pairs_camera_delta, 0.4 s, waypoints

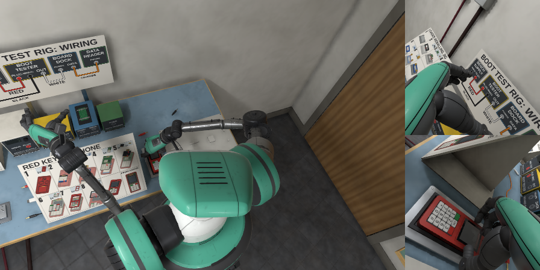R -229 93 1437, -15 40 90, -93 26 -27, 26, tips 17 19 107, 17 75 108, 6 43 74, -10 40 64, -21 39 58. L -502 -73 983, -15 -70 70, 98 -2 19, 96, tips 15 12 123, 21 -106 124, 4 -106 125, -13 -107 122, -28 -104 102. Base. Camera 1326, 11 -50 -86

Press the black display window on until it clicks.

R: position x=+0 y=-2 z=-3 grip=+1 thumb thumb_x=+0 thumb_y=+0 thumb_z=+0 index index_x=+0 index_y=+0 index_z=+0 middle middle_x=+0 middle_y=+0 middle_z=+0 ring ring_x=+0 ring_y=+0 ring_z=+3 little little_x=+0 little_y=+0 little_z=+1 | L: position x=+0 y=+0 z=+0 | base forward=+0 left=+0 turn_left=+0.0
